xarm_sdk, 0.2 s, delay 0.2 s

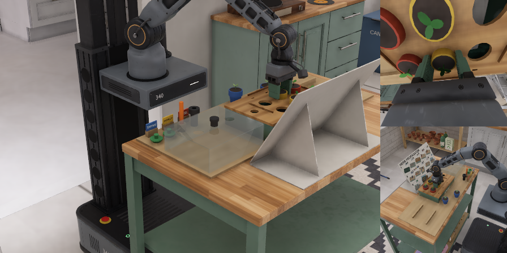R 562 130 95, 0 0 -100, 0 -100 0, 48. Camera 1665 -1309 833, -66 62 -43, 69 73 -1
arm.set_servo_cartesian([561.6, 130.4, 94.7, -179.9, 0.0, 0.1])
arm.set_gripper_position(437)

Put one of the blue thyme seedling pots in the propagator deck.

arm.set_servo_cartesian([561.4, 130.5, 94.0, -180.0, 0.2, 0.1])
arm.set_gripper_position(546)
